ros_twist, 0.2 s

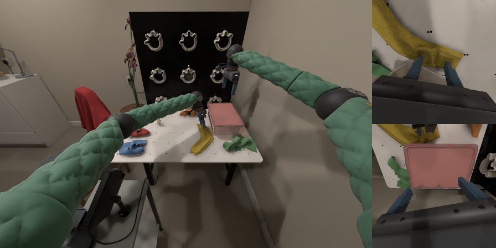R 988 -241 294, 0 -1 -100, 96 28 0, 110. L 947 -94 42, -13 -28 -95, 94 27 -20, 50. Base. Head 2 36. Camera 156 0 636, 80 3 -60, 4 -100 0

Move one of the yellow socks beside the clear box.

right_twist: {linear: {x: 0.000, y: 0.000, z: 0.000}, angular: {x: 0.00, y: 0.00, z: 0.00}}
right_gripper: {position: 0.110}
left_twist: {linear: {x: 0.015, y: 0.051, z: 0.119}, angular: {x: -0.01, y: 0.01, z: 0.07}}
left_gripper: {position: 0.050}
cmd_vel: {linear: {x: 0.000, y: 0.000}, angular: {z: 0.00}}
head: {pan: 0.00, tilt: 0.00}
